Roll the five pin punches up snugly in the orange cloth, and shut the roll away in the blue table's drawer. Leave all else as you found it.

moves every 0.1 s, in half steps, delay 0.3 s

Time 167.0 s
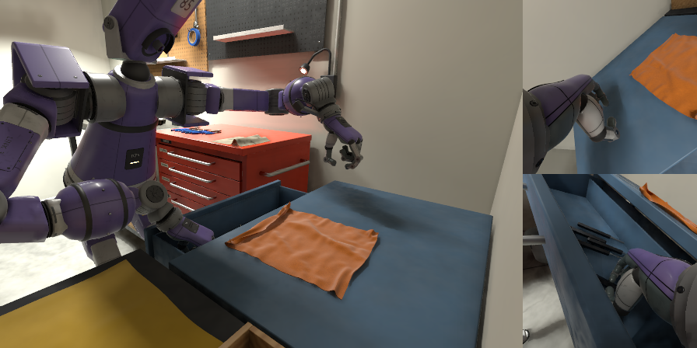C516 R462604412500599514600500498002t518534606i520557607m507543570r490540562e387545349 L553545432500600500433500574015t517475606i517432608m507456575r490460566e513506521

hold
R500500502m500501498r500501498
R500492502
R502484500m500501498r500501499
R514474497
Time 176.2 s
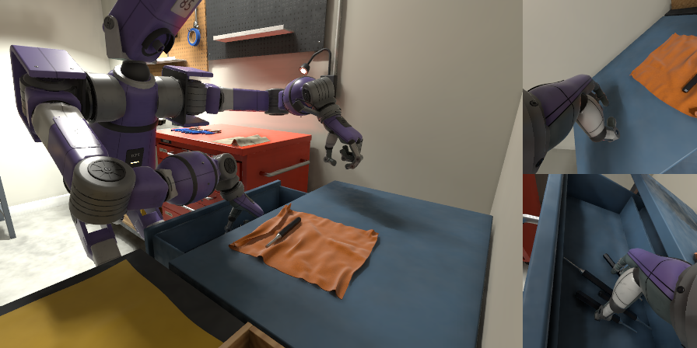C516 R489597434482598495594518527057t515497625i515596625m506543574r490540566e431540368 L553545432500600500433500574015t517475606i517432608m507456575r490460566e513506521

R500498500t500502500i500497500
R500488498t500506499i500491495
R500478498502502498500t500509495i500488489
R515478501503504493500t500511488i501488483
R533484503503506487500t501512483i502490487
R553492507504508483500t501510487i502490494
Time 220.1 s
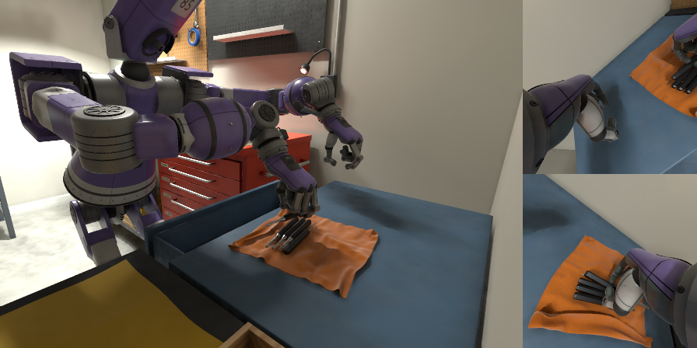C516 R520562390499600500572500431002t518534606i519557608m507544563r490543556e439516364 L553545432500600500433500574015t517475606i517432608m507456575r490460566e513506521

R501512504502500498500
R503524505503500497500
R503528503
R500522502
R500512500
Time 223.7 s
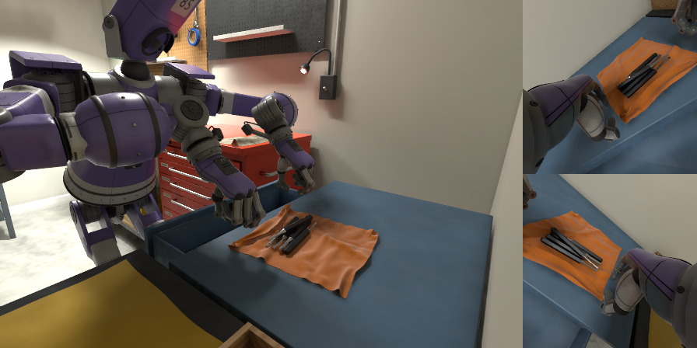C516 R489559373500600500584500446016t518525607i517568607m506544574r490540566e407516342 L521559420500600500426500567015t517475606i517432608m507456575r490460566e516514511

R494534491500492500500t500504498i500497499m500500499 L496528493500494500500t500495499i500504499m500500498r500500499
R492542490500492500500t500502500i500498501m500500501 L494534493500494500500t500498500i500502500m499500500r500499500e501512487
R494538493500494500500t500501500i500499500m501500500 L497532495500494500500t500497499i500503499m500500499e502508489
R497532497t500504499i501496499m500500498r500500498 L497528497t501492497i502508497m500500497r500500498
R500524498t499499500i500499500m499500500r500500501 L500524498t500501500i500501500m500500501r500501500
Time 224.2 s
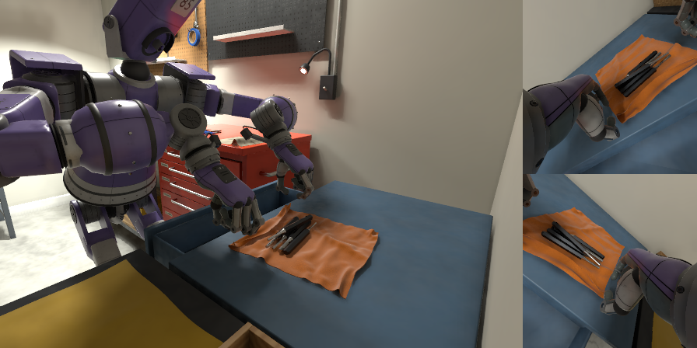C516 R489563372500600500586500449013t518528606i517567607m506544574r490540566e405517342 L521563419500600500424500565012t517472606i517434607m507456574r490460566e517515510

R500514500t500502499i501496499m500500499r500500499 L500514500t501496499i501505499m500500499r500500499
R500506500t500499501i500500501m500500501r500500501 Lt500504502i499496502m500500502r500500501
Rt500502499i500498499
Rt500499501i499501501m500500501r500500501 Lr500500501
Rt500502501i500498501 Lt500498500i500503500
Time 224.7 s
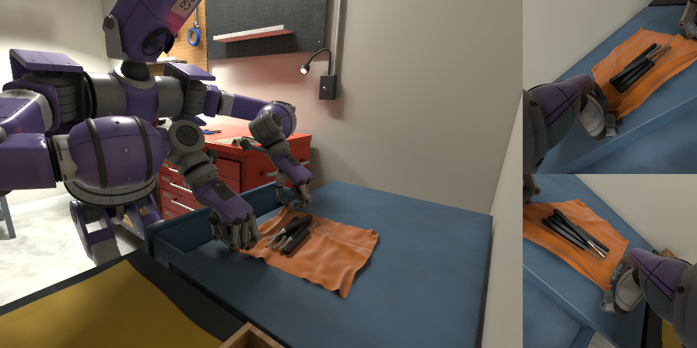C516 R488570371500600500587500451010t517529606i518564607m506543573r490540565e403521342 L520568418500600500423500564005t518468605i518439606m506457573r490460565e517517509

Rt500504501i500496501 Lt500495500
Ri501495500 Li501505500
Rt500504500i501495500 Lt500497500i501505500
Ri501495500 Lt500498500
Ri500495500 Li500505500
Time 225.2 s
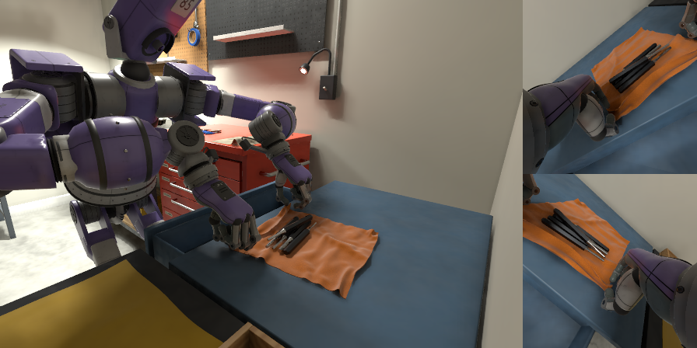C516 R488570371500600500587500451005t518532607i518561608m506543574r490540566e403521342 L520568418500600500423500564005t518468606i518439607m506457574r490460566e517518509

Rt500502500i500495500 Lt500498500i500505500
Rt500502500i500495500 Lt499497500i500505500
Rt500503500i501495499 Lt500497500i501504500
Rt500503500i501495499 Lt500497500i501504499
Rt500504499i501496498 Lt500496500i501505499
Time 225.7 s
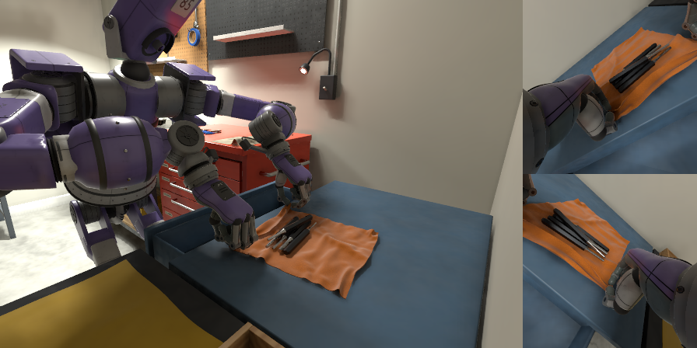C516 R488570371500600500587500450000t518536607i519554608m506543574r490540566e403521342 L520568418500600500423500564000t518464606i519446608m506457574r490460566e517518509

Rt500505500 Lt500495500
Rt500505499 Lt500499499i500501499
Rt500501499i500499499 Lt501493495i501507495m500500499r500500499
Rt501507495i501493495m500500499r500500499 Lt502487492i502513491m500500497r500500497
Rt502512491i503488491m500500497r500500497 Lt502483489i503516488
Rt502516489i503485489 Li503515489m500500497r500500497
Rm500500497r500500497 Lt503484491m500500497r500500497
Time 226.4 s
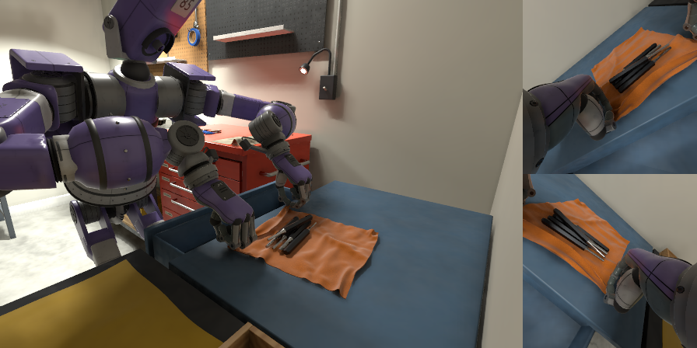C516 R488570371500600500587500450000t517539607i520551608m506543574r490540566e403521342 L520568418500600500423500564000t517462607i519449608m506457573r490460565e517517509

Rm500500497r500500497 Lm500500497
Rm500500497 Lm500500497r500500497
Rm500500497r500500497 Lm500500497
Rm500500497 Lm500500497r500499497
Rm500500497r500501497 Lm500500497
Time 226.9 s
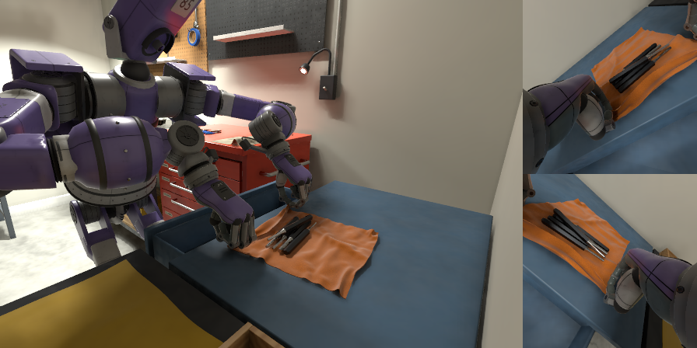C516 R488570371500600500587500450000t517539607i519550608m506544569r490540561e403521342 L520568418500600500423500564000t516461606i520449608m507456568r490460561e517517509

R500498500m500500497 L500498500m500500497r500499498
R500486500m500500497r500501498 L502490502m500499498r500499498
R502474500m500501498r500501499 L503478503
R504462499r500501499 L505468505m500499499r500499499
R504460499m500501499r500501499e507472496 L505466505
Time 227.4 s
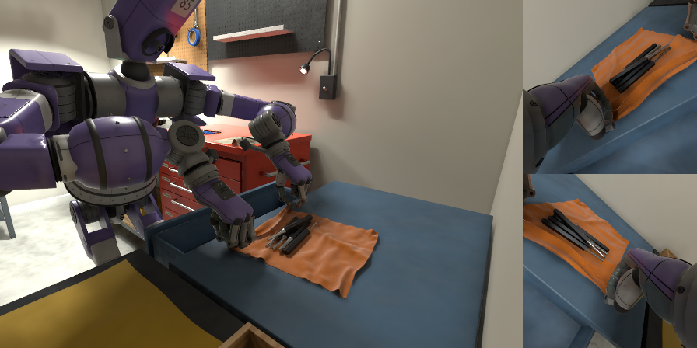C516 R488569371500600500587500450000t517539607i519550608m507544565r490541557e403521342 L520568418500600500423500564000t516461606i520449608m507456564r490458557e517517509

R502464500r500501499e503476495 L507470503
R502474498 L505478503
R502486498 L502486502
R500496500
hold
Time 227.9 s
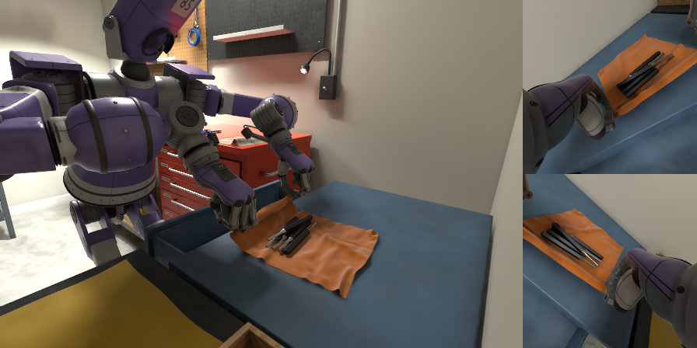C516 R489561371500600500587500451000t517539607i519550608m507545563r490543556e404516341 L521560419500600500423500564000t516461606i520449608m507455563r490457556e517515510

hold
R514494491 L516494490
R532488479 L532488479
R554486464 L552488466
R564494457 L562494458
R564508457e534496513 L566508457e508500459
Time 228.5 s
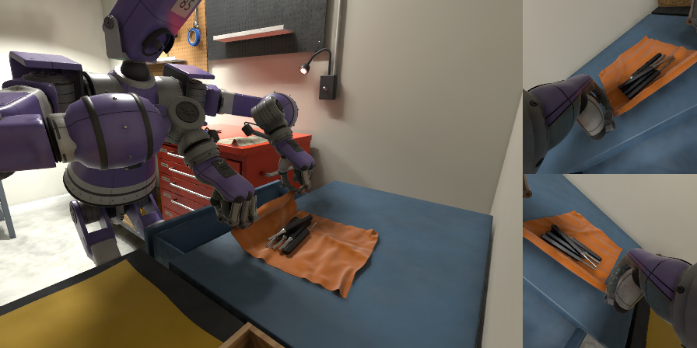C516 R490559370500600500587500450000t517539607i519550608m507545563r490543556e404515341 L523559419500600500423500564000t516461606i520449608m507455562r490457556e517514509

R557524461 L557524461e506504462
R546534467 L546536467
R535542474 L535540474
R527540482 L527540482
R518536488 L518536488
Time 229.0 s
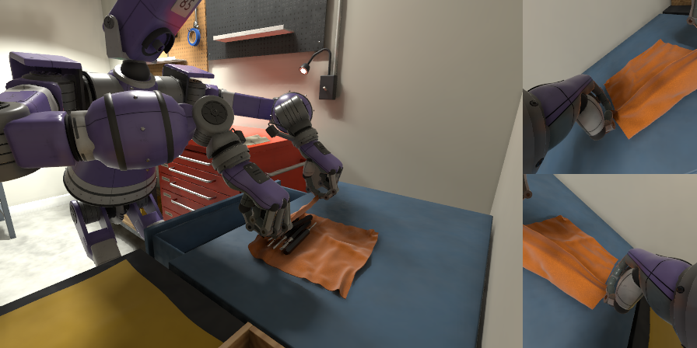C516 R504559360499600500587501450000t517539607i519550608m507545563r490543556e413514344 L537559409499600500423499564000t516461606i520449608m507455562r490457556e519514500

R512532491 L512532491
R507526494 L507526494
R503516497 L504516499
L502504500500500498500
hold
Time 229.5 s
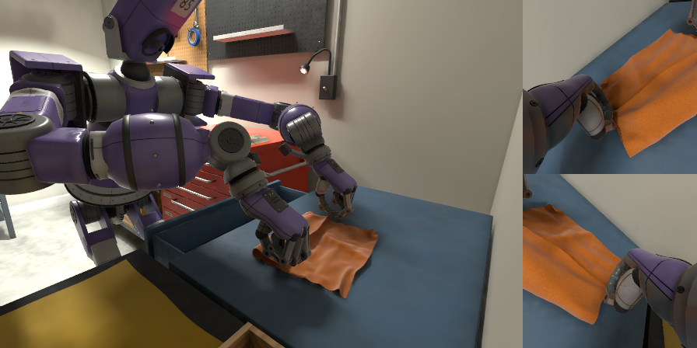C516 R511569356499600500587501451000t517539607i519550608m507545563r490543556e417519347 L544569404499600500423499564000t516461606i520449608m507455562r490457556e519518495

L500500500
hold
Rt502512492i503490492m500500502r500500501 Lt503488493i502510492m500500502r500500501
Rt501501496i500502497r500499505 Lt502500499i500498497m500501506r500501505
Rt500490500i498515500m500499506r500497507 Lt501510501i498486500m500502508
Rt500486500i498518500m500499509r500499506 Lt501514503i498484501m500501506r500503507
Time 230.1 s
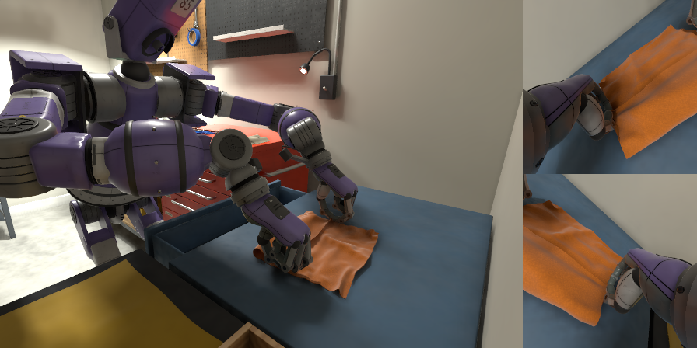C516 R511571355500600500587500450000t517539607i519550608m507545563r490543556e417520347 L544571404500600500423500564000t516461606i520449608m507455563r490457556e519519495

Rt499486502i498515502r500499506 Lt500514503i498485501r500502507
Rt499494500m500500506 Lt500507500i499494500m500500504r500501505
Ri500501500 Lt500502499
hold
R497492495 L503494503
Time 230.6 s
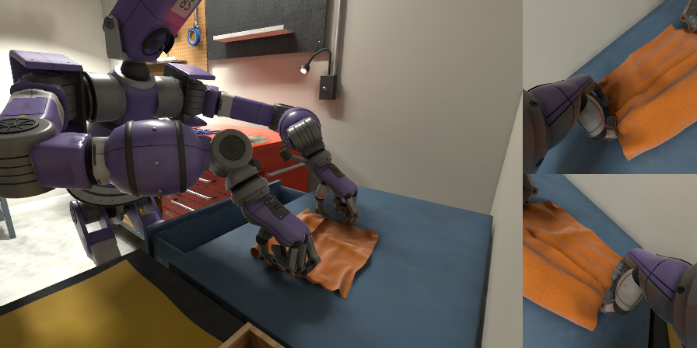C516 R511571355500600500587500450015t517526606i517568608m507544572r490541565e417520347 L544571404500600500423500564015t517474608i517432608m507457571r490460565e519519495

R494484489 L508484509t500499500
R496474482 L516474509
R504470479 L523470503
R523466473e515476503 L533466485
R544464468500502500500e536472515 L543464464
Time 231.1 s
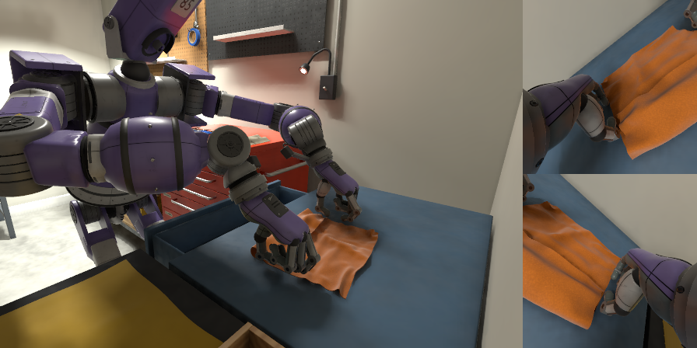C516 R511569354500600500587500451016t517526606i517568607m507544575r490540566e416519347 L545569405500600500423500564015t517475607i517431607m507457574r490460566e519519496

R567474467500504500500e556476531 L547474443500504500500
R578494473500506500500 L544494427500508500500
R572506482500506500500 L534504431
R553506491498506498500 L522506450500504498500
R528502496 L511504473
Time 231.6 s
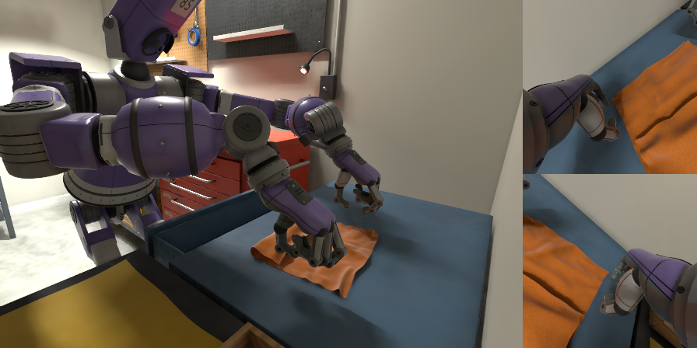C516 R521561346499600500586501449016t517526606i517568607m507544575r490540566e423514349 L555561397500600500424500565015t517474607i517432607m507457574r490460566e520515489

hold
hold
R500502498 L500500500
hold
hold
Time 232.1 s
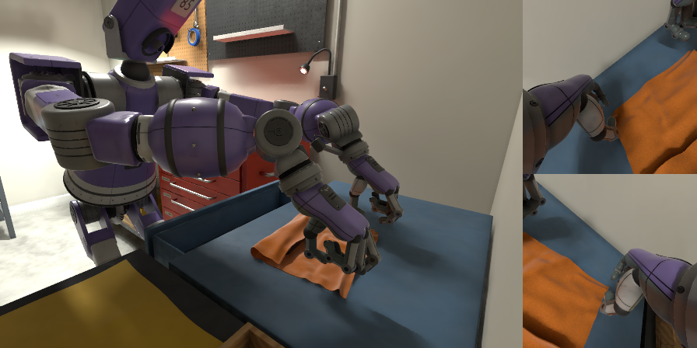C516 R530562345500600500584500446016t517526606i517568607m507544575r490540566e434513358 L559562388500600500426500567015t517474607i517432607m507457574r490460566e519516476

R503512497500498500500 L506512499500498500500e501496494
R509528494500494500500 L513528495500494500500
R511536494500492500500 L515536495500492500500
R509534494500492500500 L511536496500494500500
R503530497 L506528499
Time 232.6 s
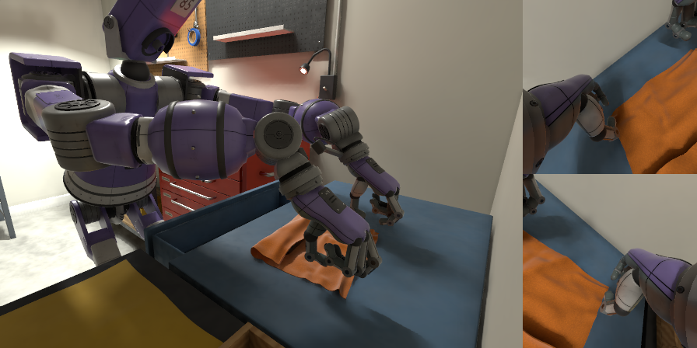C516 R530564344500600500585500447016t517526606i517568607m507544575r490540566e434514358 L560564388500600500425500566015t517474607i517432607m507457574r490460566e519515476

R502524500 L502526500
R500516500 L500518500
R500508500
hold
hold
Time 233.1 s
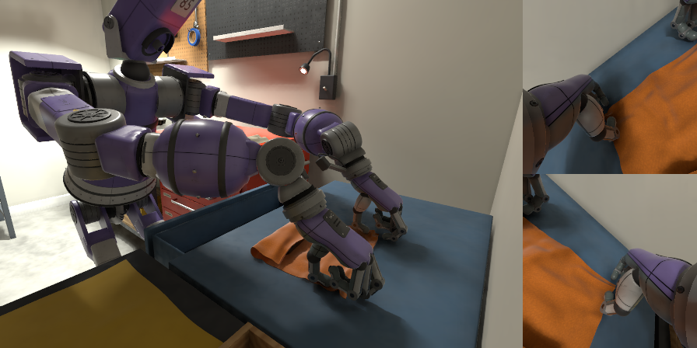C516 R532571343500600500587500451016t517526606i517568607m507544575r490540566e436518361 L562572387500600500423500564015t517474607i517432607m507457574r490460566e518519473

hold
Lt500501500
Rt501503500i500496500 Lt500497500i500504500
Rt501504500i500495500 Lt500496500
Li500505500
Rt500503500i500495500 Lt500497500i500505500
R502502500i501495500
R502504500 L502502500t500498500i500505500
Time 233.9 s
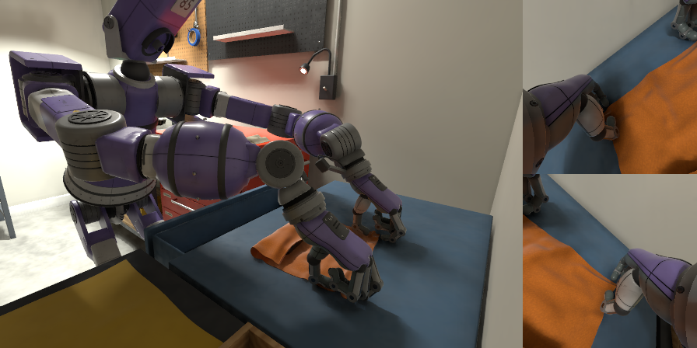C516 R532572343500600500587500451012t517528606i517565607m507544575r490540566e436518361 L562572387500600500423500564011t517472606i517434607m507457574r490460566e518519473

R500506502t500503500i500495500 L502504500t500498500i500505500
Rt500503501 Lt500497500i500505500
R500508500t500503501i500496501 L500506500t500497500i500505500
Rt500504500i500496500 Lt500496500i500505500
Ri500495500 L500508500i500505500
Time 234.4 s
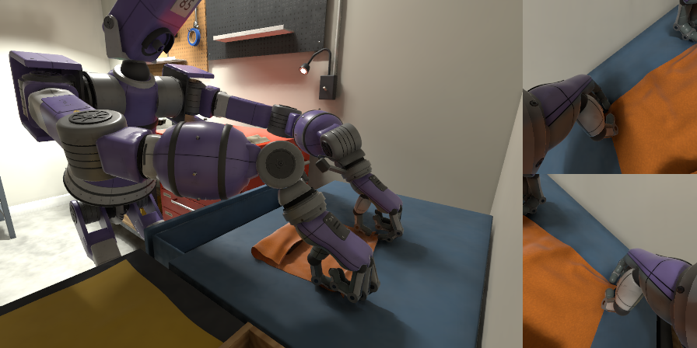C516 R532572343500600500587500451005t517531606i518559607m507544575r490540566e436518361 L562572387500600500423500564004t517468606i518441608m507457574r490460566e518519473

Rt500503500 Lt500497500i500505500
Rt500503501i500496500 Lt500497500
Rt500503501i500496500 Lt500496500i501505499
Rt500503500 Lt500501500
R498508498t500498500i501495499 Lt500499499i500501499
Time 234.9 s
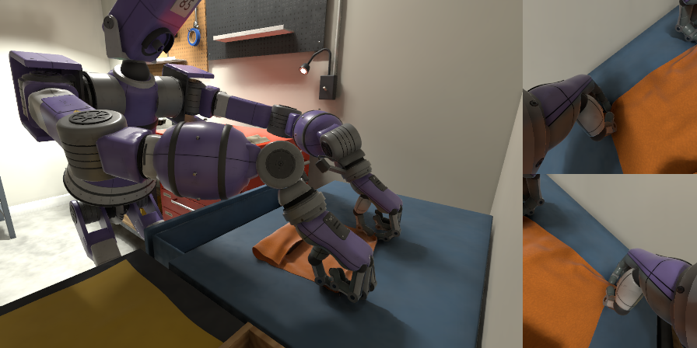C516 R532572343500600500587499451000t517536606i519553608m507544575r490540566e436518362 L562572387501600500423501564000t517464606i519447608m507457574r490460566e517519473

Rt501503498i501497498m500500499 Lt501494497i501505497m500500499r500500498
Rt501508496i501493495m500500497r500500497 Lt502489495i502509494m500500497r500500497
Rt501513494i502490493 Lt502487494i502511493r500500497
R500506500m500500497r500500497 Lm500500497r500500497
Rm500500497r500500497 Lm500500497r500500497
Rm500500497r500500497 Lm500500497r500500497
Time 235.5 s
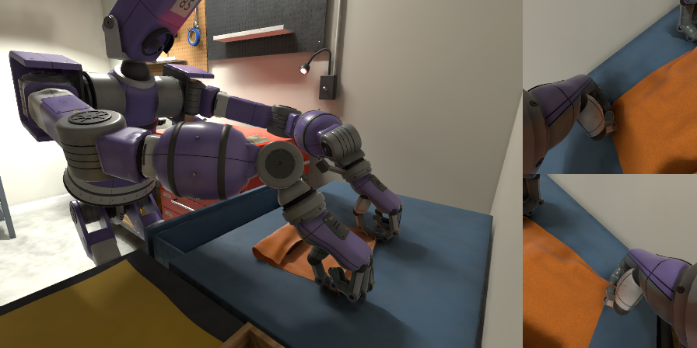C516 R532572343500600500587500451000t518537606i519552607m507544573r490540564e436518361 L562572387501600500423501564000t517463606i519449607m507457572r490460564e518519473

Rm500500497r500500497 Lm500500497r500500497
Rm500500497r500500497 Lm500500497r500499497
Rm500500497 Lm500500497
R498502500m500500497r500501497 L498502502500500502500m500500497r500499498
R491492508m500500497 L491492508r500499498
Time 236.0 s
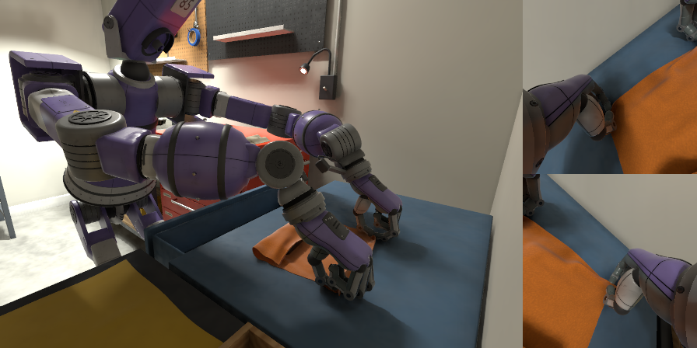C516 R532572343500600500587500451000t518538606i519552607m507544568r490540560e436518361 L562572387501600500423501564000t518462606i520449607m507457567r490460559e517519473

R485480514m500500497 L482480512m500499498
R481466516m500501498r500501499 L477466515r500499499
R480464519i502489493 L475464518m500499499r500499499
R483470516r499502499 L479468515500498502500m500499499
R486478511 L486478511
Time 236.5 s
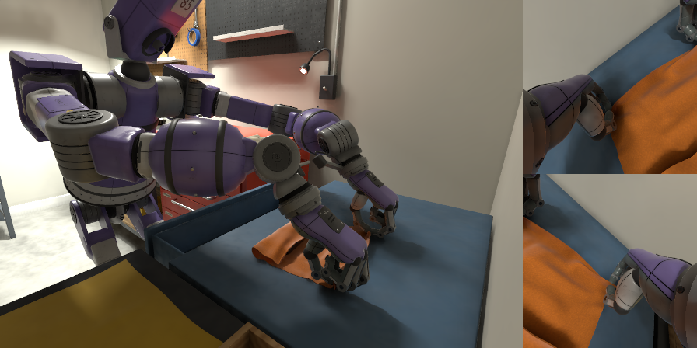C516 R530569345500600499587500451000t518538606i519552607m507544564r490541556e434518359 L560570388500600500423500564000t518462606i520449607m507456564r490458556e518519476

L493490504
hold
L500500500
hold
hold
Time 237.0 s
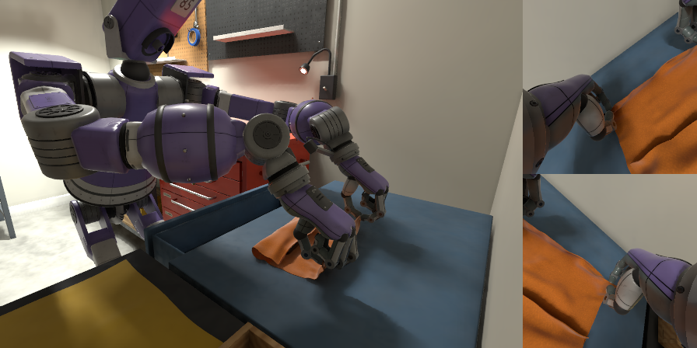C516 R526564348500600499587500451000t518538606i520552608m507545563r489544555e430516355 L556564391499600500422500563000t518462606i520449607m507455562r490457555e519516481

hold
R500500500
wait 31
R490486508502500500500 L490486508
R477470517 L477470517
R463450528 L461452529500502498500
R451444537e463474469 L446444536
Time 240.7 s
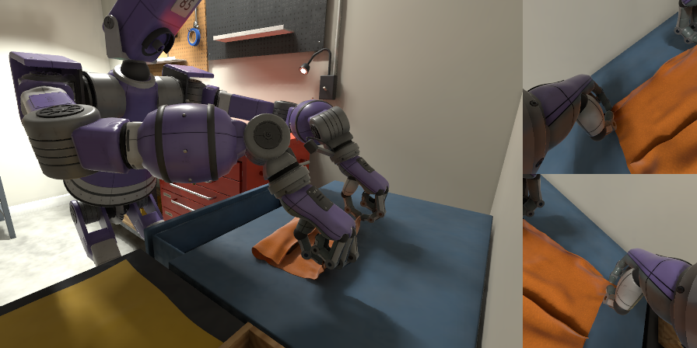C516 R526564348500600500587500451000t518538606i520552608m507545563r489544555e430516355 L556564391499600500422499563000t518462606i520449607m507455562r490457555e519516480

R438448546e456474467 L434446547e503472553
R427462551 L426462553
R424484553 L422486556
R424504553 L420506556502500502500
R429524550 L429524550
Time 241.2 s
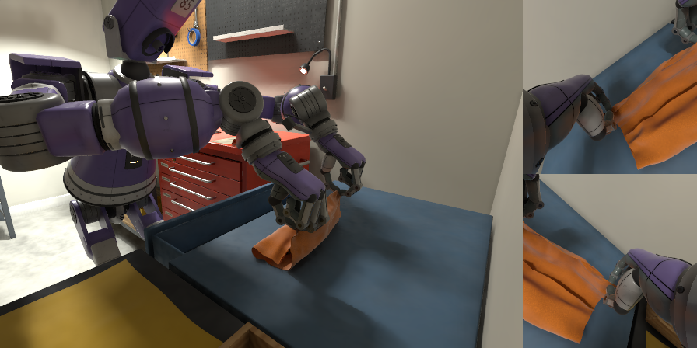C516 R514552357501600500587499451000t518538606i520552608m507545563r489544555e421511348 L543551401501600499423501563000t518462606i520449607m507455562r490457555e520512490

R440536544e466516487 L438536544
R447548538 L445548539
R456552532 L454552533e492514530
R465548526 L465548526e493512524
R474542520 L474540520e493512516
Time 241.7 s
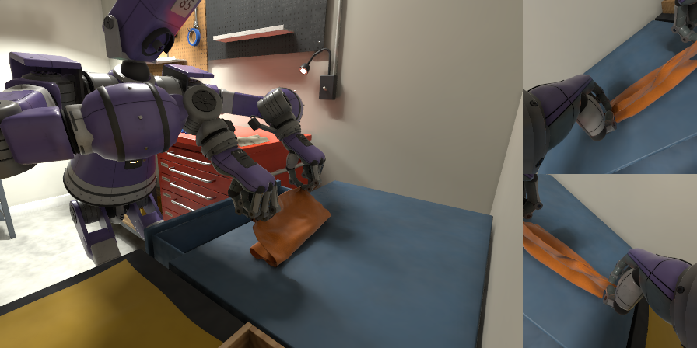C516 R497555369501600500587499451000t518538606i520552608m507545563r489544555e410514343 L525556414501600500423501563000t518462606i520449607m507455562r490457555e519513503

R480536512500498502500 L481536514e495514513
R486530509 L486530509e497508507
R490526508 L490528508e497510505
R493522508 L491522506
R495514505
